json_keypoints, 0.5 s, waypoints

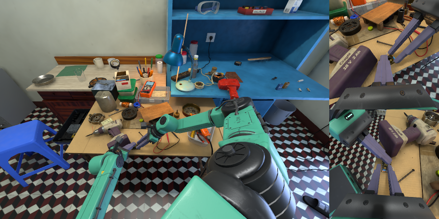R 474 -236 39, 46 50 -74, 73 -68 0, 19. L 502 -218 31, 30 -75 -59, -93 -38 0, 0. Camera 109 -61 655, 51 -52 -68, -71 -70 0
{"right": {"points": [418.8, -295.4, 128.1, 459.2, -222.6, 39.4, 488.1, -249.2, 39.4]}, "left": {"points": [465.0, -128.6, 101.6, 492.2, -222.0, 30.6, 510.8, -214.5, 30.6]}}

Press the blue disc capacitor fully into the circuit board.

{"right": {"points": [437.1, -275.7, 154.4, 461.7, -229.6, 45.5, 481.2, -248.3, 45.4]}, "left": {"points": [465.0, -127.8, 97.8, 491.4, -220.5, 25.7, 510.4, -212.8, 25.6]}}
